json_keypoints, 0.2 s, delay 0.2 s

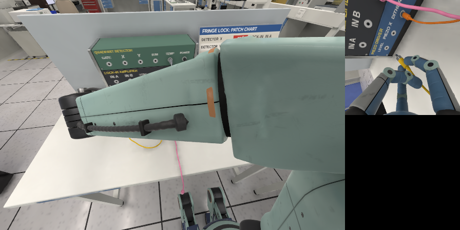R 453 335 953, 77 2 -64, -64 0 -77, 20, tips 0 29 108, 11 5 145, -11 5 145. Base. Head -9 49. Camera 96 198 1276, 65 -10 -75, -15 -99 0
{"arm": {"points": [361.2, 332.8, 1030.4, 465.9, 335.5, 968.5, 440.1, 335.4, 937.8], "thumb": [0.0, 29.2, 108.0], "index": [11.2, 5.4, 144.6], "middle": [-11.5, 4.8, 145.0]}, "base": [0.0, 0.0, 0.000], "head": [-0.150, 0.851]}

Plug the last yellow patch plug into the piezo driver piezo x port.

{"arm": {"points": [416.6, 322.4, 1003.6, 516.2, 322.6, 935.6, 500.3, 322.7, 916.7], "thumb": [0.0, 29.3, 108.7], "index": [-2.9, 3.6, 137.6], "middle": [2.2, 3.9, 138.2]}, "base": [0.2, 0.0, 0.000], "head": [-0.153, 0.851]}
